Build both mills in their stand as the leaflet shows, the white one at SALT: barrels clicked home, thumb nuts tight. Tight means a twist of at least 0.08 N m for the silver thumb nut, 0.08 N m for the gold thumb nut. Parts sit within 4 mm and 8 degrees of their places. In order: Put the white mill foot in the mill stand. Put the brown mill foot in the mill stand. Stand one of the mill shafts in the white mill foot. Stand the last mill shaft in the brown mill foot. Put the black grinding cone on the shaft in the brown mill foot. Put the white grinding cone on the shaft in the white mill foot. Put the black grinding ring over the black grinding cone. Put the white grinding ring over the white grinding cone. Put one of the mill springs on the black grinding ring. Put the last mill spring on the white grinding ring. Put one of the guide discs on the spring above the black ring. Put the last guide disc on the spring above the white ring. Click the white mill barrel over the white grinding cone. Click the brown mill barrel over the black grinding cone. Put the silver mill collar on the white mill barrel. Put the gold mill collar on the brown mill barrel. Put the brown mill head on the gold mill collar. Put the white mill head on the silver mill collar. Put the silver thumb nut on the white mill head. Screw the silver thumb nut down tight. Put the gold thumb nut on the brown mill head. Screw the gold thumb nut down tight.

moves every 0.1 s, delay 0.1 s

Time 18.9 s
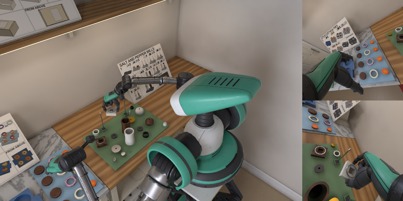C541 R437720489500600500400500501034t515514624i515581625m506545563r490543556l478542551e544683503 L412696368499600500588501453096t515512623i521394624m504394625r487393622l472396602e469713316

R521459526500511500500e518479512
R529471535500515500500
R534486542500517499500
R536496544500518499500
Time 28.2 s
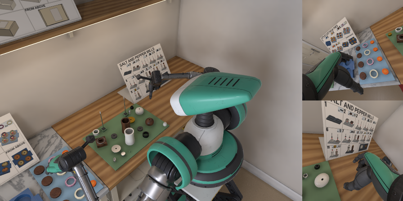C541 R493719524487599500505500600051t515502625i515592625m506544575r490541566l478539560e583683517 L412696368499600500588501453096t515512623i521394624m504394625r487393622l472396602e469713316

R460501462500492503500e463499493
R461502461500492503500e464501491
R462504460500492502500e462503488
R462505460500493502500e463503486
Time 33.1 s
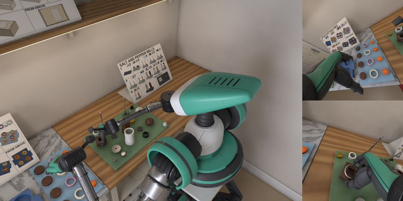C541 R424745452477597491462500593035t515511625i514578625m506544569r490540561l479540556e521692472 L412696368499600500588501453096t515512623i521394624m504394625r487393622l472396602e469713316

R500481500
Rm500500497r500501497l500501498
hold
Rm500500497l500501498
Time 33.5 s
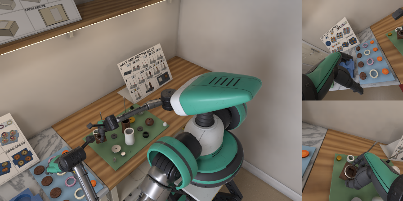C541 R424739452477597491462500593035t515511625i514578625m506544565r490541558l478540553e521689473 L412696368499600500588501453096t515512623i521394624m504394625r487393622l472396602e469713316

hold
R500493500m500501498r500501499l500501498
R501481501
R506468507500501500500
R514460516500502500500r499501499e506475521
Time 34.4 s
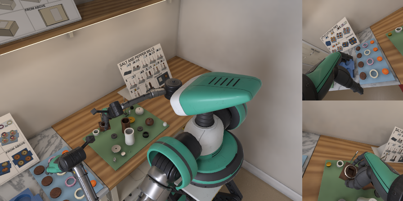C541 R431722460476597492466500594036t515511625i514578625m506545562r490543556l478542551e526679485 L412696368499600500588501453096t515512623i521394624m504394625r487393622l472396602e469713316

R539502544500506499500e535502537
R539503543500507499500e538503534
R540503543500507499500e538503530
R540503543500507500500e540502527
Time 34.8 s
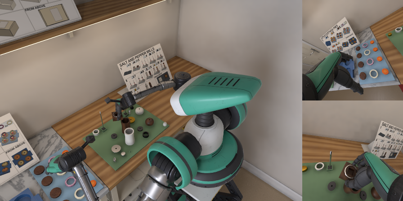C541 R449721480476597494477500597036t515511625i514578625m506545562r490543556l478542551e541680501 L412696368499600500588501453096t515512623i521394624m504394625r487393622l472396602e469713316

R540503543500507500500e541502524
R539502543500507499500e542501521
R539502543500507499500e543501518
R539502543500507499500e543500515
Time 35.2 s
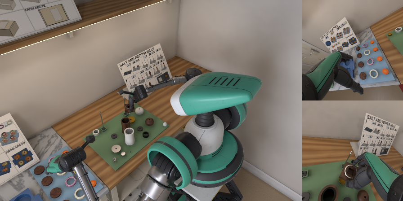C541 R466722498475597497486500599036t515511625i514578625m506545562r490543556l478542551e558681512 L412696368499600500588501453096t515512623i521394624m504394625r487393622l472396602e469713316

R539502542500507499500e544500512
R539503541500507499500e544500509
R540502541500507500500e545499506
R541503541500507500500e544503503
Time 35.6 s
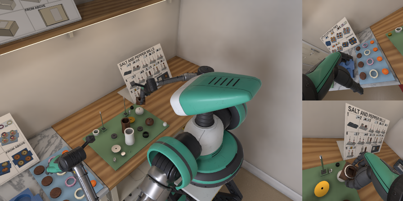C541 R482723516475597499496500600036t515511625i514578625m506545562r490543556l478542551e577681517 L412696368499600500588501453096t515512623i521394624m504394625r487393622l472396602e469713316

R541502540500507499500
R542503539500507499500
R542503539500507500500
R543503538501507500500
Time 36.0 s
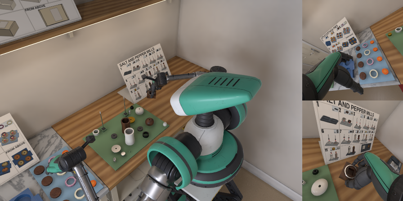C541 R499724533475597501506500600036t515511625i514578625m506545562r490543556l478542551e595682517 L412696368499600500588501453096t515512623i521394624m504394625r487393622l472396602e469713316

R543503538501507500500
R544503537500506500500
R545503536500507500500
R545503535500507500500
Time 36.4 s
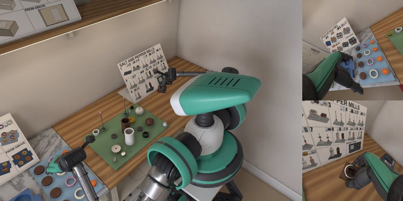C541 R515726548475597504515500599036t515511625i514578625m506545562r490543556l478542551e611681514 L412696368499600500588501453096t515512623i521394624m504394625r487393622l472396602e469713316

R545503535500507500500
R546504534500507499500
R547504533501507499500
R548504533501507500500
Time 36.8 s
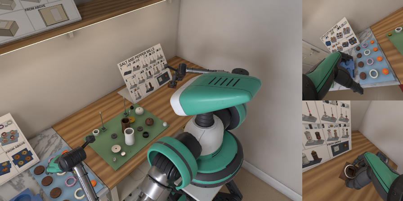C541 R536728564476597506526500597036t515511625i514578625m506545562r490543556l478542551e622680509 L412696368499600500588501453096t515512623i521394624m504394625r487393622l472396602e469713316

R548504532501507500500
R547503532500507500500
R547504531500507500500
R547504531500507500500
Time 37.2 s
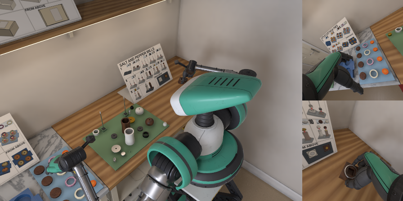C541 R556730578477597509535500594036t515511625i514578625m506545562r490543556l478542551e630678504 L412696368499600500588501453096t515512623i521394624m504394625r487393622l472396602e469713316

R548504531501507500500
R548504532501506500500t500523496i503477495
R548504532500506500500
R547504531500507500500
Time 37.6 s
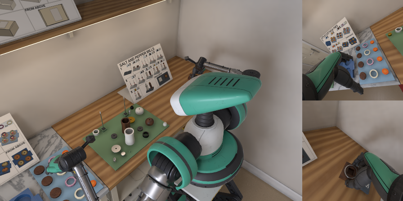C541 R576731592477597511544500590035t515511624i514578625m506545562r490543556l478542551e634677501 L412696368499600500588501453096t515512623i521394624m504394625r487393622l472396602e469713316

R547504531501507500500
R547503532501507499500
R546505531501507499500
R544509530501507500500
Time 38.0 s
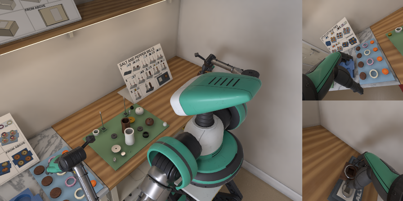C541 R596733606479597513553500585035t514511624i514578625m506545562r490543556l478542551e633678502 L412696368499600500588501453096t515512623i521394624m504394625r487393622l472396602e469713316

R535514523501505500500
R519520512e489503509
R505518504500501499500
R500508501
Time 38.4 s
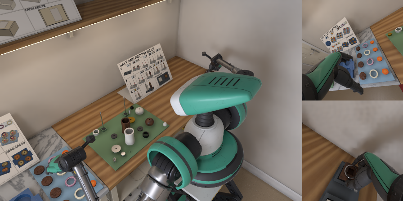C541 R611739615480597515558500581035t514511624i514578625m506545562r490543556l478542551e627680506 L412696369499600500588501453096t515512623i521394624m504394625r487393622l472396602e469713316

Rt502523497
hold
hold
hold
R497501499502502493500
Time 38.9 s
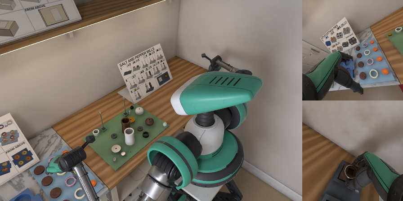C541 R611742616480597515559499581035t514511624i514578625m506545562r490543556l478542551e626680506 L412696368499600500588501453096t515512623i521394624m504394625r487393622l472396602e469713316

R495503500503503487500
R495505500502502489500
R497505500
R497504500
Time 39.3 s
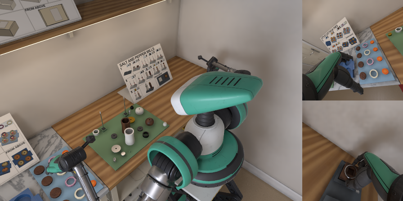C541 R610743616493598518560490579035t514511624i514578625m506545562r490543556l478542551e625681507 L412696368499600500588501453096t515512623i521394624m504394625r487393622l472396602e469713316

R497502499500500501500
R499503499500500505500t503523497i503478495
R502506500499500509500
R503508501498500510500
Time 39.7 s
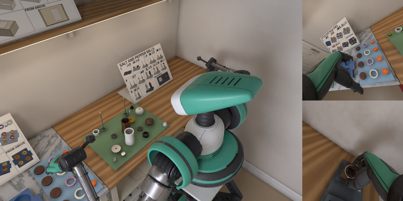C541 R609744616491598518561491579035t514511624i515578625m506545562r490543556l478542551e624682507 L413696368499600500588501453096t515512623i521394624m504394625r487393622l472396602e469713316

R503507501499500508500
R502504501
R501504501500500501500
R500503501
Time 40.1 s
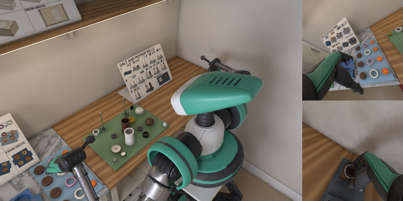C541 R610746616480597517561499579036t515511624i515578625m506545562r490543556l478542551e625682507 L412696368499600500588501453096t515512623i521394624m504394625r487393622l472396602e469713316

hold
hold
Rt502512499i501489498
Rt500501500i500500501
Rt500499500i500501500
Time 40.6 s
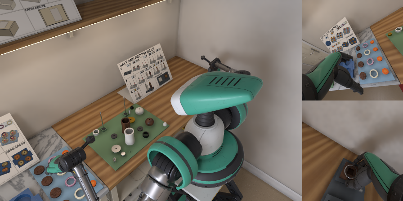C541 R610746616479597516561500579036t515510624i515578625m506545562r490543556l478542551e625682507 L412696368499600500588501453096t515512623i521394624m504394625r487393622l472396602e469713316

Rt500498500i500501500
Rt500497500i500501499
Rt500496500i500502500
Rt500491500i500509500m500499504r500500503l500499503
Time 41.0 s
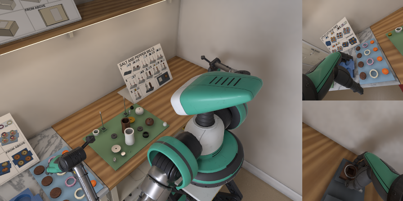C541 R610746616480597516561500579038t515509624i515581625m506545562r490543556l478542551e625682507 L412696368499600500588501453096t515512623i521394624m504394625r487393622l472396602e469713316

R499503500t500487500i500511500m500498507r500499504
Rt500486500i500508500m500499508r500498507l501498506
Rt500495500m500500506l501499503
R500493500500500500500t500503500m500500505r500501503
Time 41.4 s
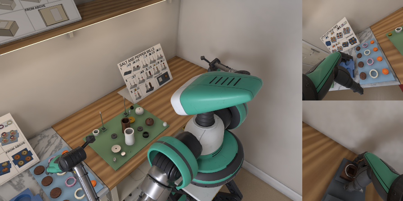C541 R610747616480597516561499579055t515497624i515591625m506543569r490541560l478540554e625682507 L412696368499600500588501453096t515512623i521394624m504394625r487393622l472396602e469713316

R500482499t500506500r500500502l500500502
R490476496500499500500r500500502
R472478491500497500500r500499503
R457484487501495501500l501500502
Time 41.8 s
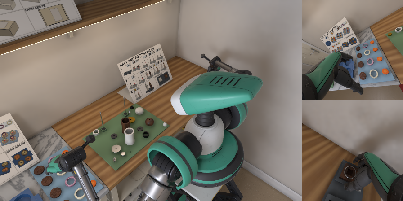C541 R609741615480597516561499580051t515501624i515592625m506543574r490541564l478539558e626680506 L412696368499600500588501453096t515512623i521394624m504394625r487393622l472396602e469713316

R449491485501494502500
R447495484500494502500
R447496484500495501500
R447496484501495501500
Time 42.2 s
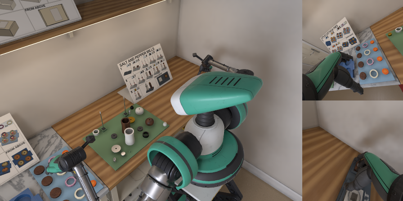C541 R589737609477596516554499584051t515502624i515592625m506543574r490540566l479539559e627679506 L412696368499600500588501453096t515512623i521394624m504394625r487393622l472396602e469713316

R447496484501494502500
R447496484500494502500
R447496483500494502500
R447496482501494502500
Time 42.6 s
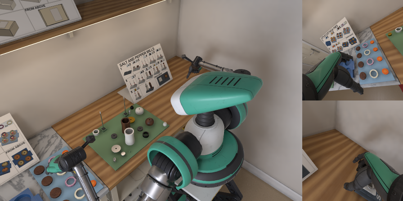C541 R566735602474595515548499588051t515502624i515592625m506543574r490540566l479539559e623681508 L412696368499600500588501453096t515512623i521394624m504394625r487393622l472396602e469713316

R448496480501494502500e484501508
R449497478500494501500
R450497476500494502500
R451498474500494502500
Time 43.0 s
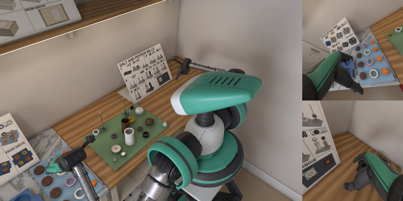C541 R544733594471595514540499592051t515502624i515592625m506543574r490540566l479539559e616682511 L412696368499600500588501453096t515512623i521394624m504394625r487393622l472396602e469713316

R452498473501494502500
R454498471500494501500
R455498469500494501500
R455498467500494502500e480502505
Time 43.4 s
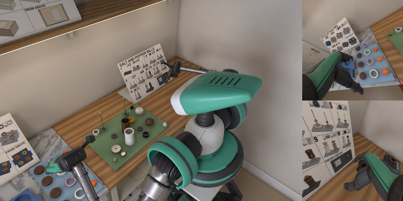C541 R524732582467594512532499595051t515502624i515592625m506543574r490540566l479539559e608684514 L412696368499600500588501453096t515512623i521394624m504394625r487393622l472396602e469713316

R457499465501494502500e481502504
R459499463501494502500e480502504
R460500462500494502500
R461500461500494502500
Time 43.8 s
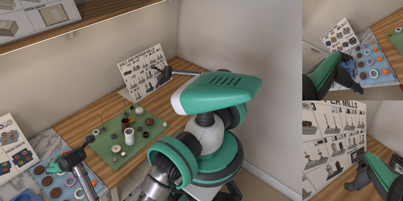C541 R508732569465593510525499597051t515502624i515592625m506543574r490540566l479539559e600685516 L412696368499600500588501453096t515512623i521394624m504394625r487393622l472396602e469713316

R463501459500494502500
R465501457500494501500
R466501456500495502500e475503500
R466501456500495502500e473502499
